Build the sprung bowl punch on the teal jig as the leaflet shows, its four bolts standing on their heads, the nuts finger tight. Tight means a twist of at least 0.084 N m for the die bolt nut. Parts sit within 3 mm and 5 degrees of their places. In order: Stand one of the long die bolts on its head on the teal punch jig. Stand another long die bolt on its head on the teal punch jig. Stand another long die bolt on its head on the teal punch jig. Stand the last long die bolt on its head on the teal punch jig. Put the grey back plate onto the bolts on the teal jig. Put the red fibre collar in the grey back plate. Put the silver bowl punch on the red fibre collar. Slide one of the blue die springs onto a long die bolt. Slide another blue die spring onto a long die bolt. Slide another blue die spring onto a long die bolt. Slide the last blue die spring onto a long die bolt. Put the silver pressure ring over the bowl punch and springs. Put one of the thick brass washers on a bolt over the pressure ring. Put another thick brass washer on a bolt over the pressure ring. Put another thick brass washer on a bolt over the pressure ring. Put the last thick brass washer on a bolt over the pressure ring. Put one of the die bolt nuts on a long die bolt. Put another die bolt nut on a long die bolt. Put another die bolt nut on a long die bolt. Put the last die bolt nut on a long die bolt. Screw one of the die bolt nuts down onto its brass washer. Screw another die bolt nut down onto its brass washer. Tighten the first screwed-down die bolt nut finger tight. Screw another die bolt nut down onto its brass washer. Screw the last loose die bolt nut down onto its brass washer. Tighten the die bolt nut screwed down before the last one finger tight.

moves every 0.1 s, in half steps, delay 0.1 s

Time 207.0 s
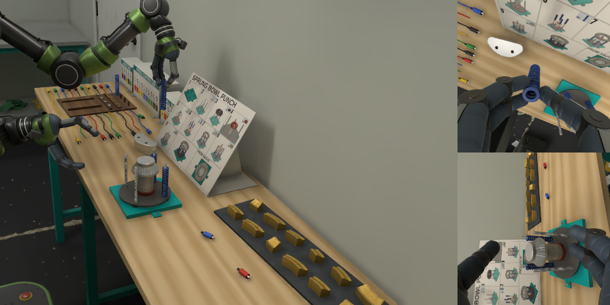C526 R415645537593535486462588471080t500451645i512548646m488548646e360634454 L458621614495600506572508431009t500513644i512487646m488488646e381618617

L495496365498514498500
L491498366498514498500
L487502364498514498500
L483504365498516498500
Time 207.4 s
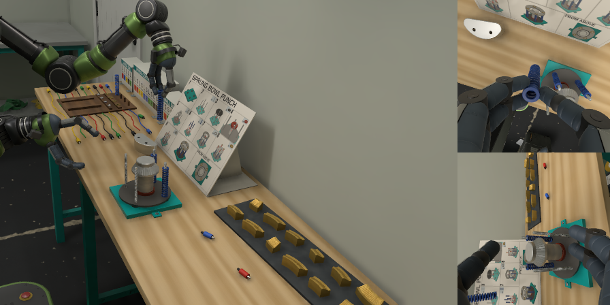C526 R415645537593535486462588471080t500451645i512548646m488548646e360634454 L458621591496600506565507425009t500513644i512487646m488488646e381618605

L479508366498516498500
L475510366498516498500
L471514367498516498500
L465516370498516498500
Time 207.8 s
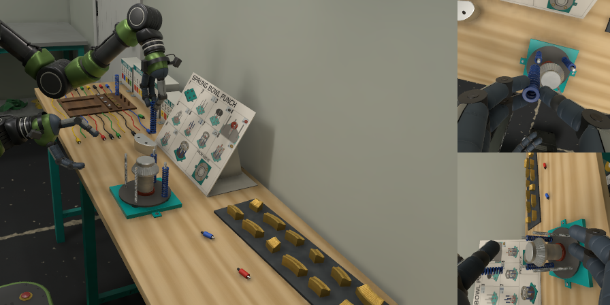C526 R415645537593535486462588471080t500451645i512548646m488548646e360635455 L454623567497600505558506419009t500513644i512487646m488488646e378618594

L464524376498514498500
L467532390498514498500
L476540419498510500500
L484540452
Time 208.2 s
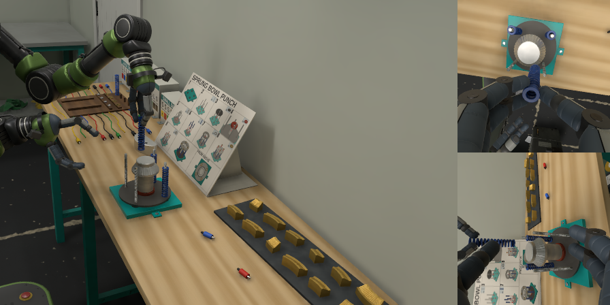C526 R415645537593535486462588471080t500451645i512548646m488548646e360635455 L449628547498600505551505414009t500513644i512487646m488488646e374620585

L493528481
L495514495
L496502501500502498500
hold
